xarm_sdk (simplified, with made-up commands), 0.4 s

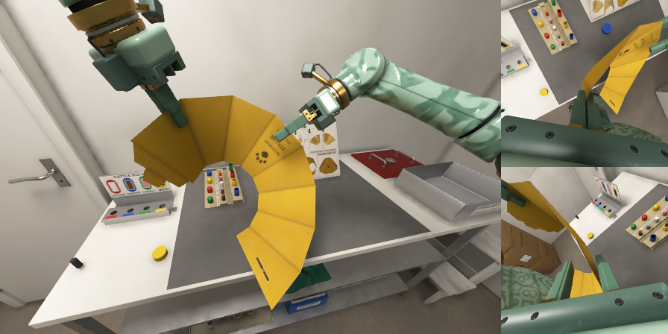R 492 -160 395, 4 80 -60, 88 -32 -36, 36. L 454 51 458, 25 -29 -92, -62 -78 8, 1. Base. Camera 141 -18 550, 82 -16 -55, -20 -98 0
right.set_servo_cartesian([492.2, -160.3, 395.3, -149.1, -45.6, 46.9])
right.set_gripper_position(282)
left.set_servo_cartesian([454.4, 50.9, 458.3, 175.2, -21.9, -36.8])
left.set_gripper_position(5)
base.move(0.0, 0.0, 0.0)

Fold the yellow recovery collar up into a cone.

right.set_servo_cartesian([491.9, -203.8, 340.8, -128.6, -59.2, 33.6])
left.set_servo_cartesian([425.3, 57.8, 456.8, 173.5, -27.6, -24.7])
left.set_gripper_position(2)
